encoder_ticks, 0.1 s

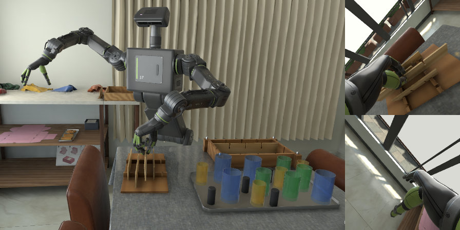R joints 31 120 -37 119 78 -55 63, 356 -526 1006, 0 0 -100, 78 -63 0, 96, tips 15 -12 123, 21 106 124, 4 106 125, -13 107 122, -28 104 102. L joints 63 42 -61 69 97 -68 -54, 569 225 835, 0 0 -100, -34 94 0, 0, tips 16 -41 123, 21 -56 124, 4 -55 123, -10 -40 66, -22 -39 60. Torso joints 374. Base. Camera 1454 669 1219, -91 -35 -24, -37 93 4
2402,3408,1628,3405,2931,1425,2766,96,15,-12,123,21,106,124,4,106,125,-13,107,122,-28,104,102,2764,2525,1359,2831,3146,1271,1437,0,16,-41,123,21,-56,124,4,-55,123,-10,-40,66,-22,-39,60,374,0,0,2048

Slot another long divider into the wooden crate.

2403,3409,1627,3405,2931,1425,2766,96,15,-12,123,21,106,124,4,106,125,-13,107,122,-28,104,102,2795,2548,1371,2877,3140,1243,1503,0,17,-47,121,22,-52,122,4,-53,122,-10,-40,66,-21,-39,60,374,0,0,2048
